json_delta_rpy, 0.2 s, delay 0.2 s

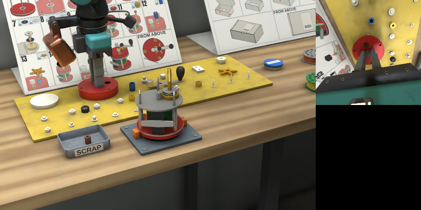R 820 276 43, 0 0 -100, -95 33 0, 17. Base. Camera -62 898 515, 66 -60 -45, -69 -73 -3

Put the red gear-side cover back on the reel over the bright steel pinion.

{"arm": {"position": {"x": -4.2, "y": 0.5, "z": 38.0}, "grip": 0.08}}
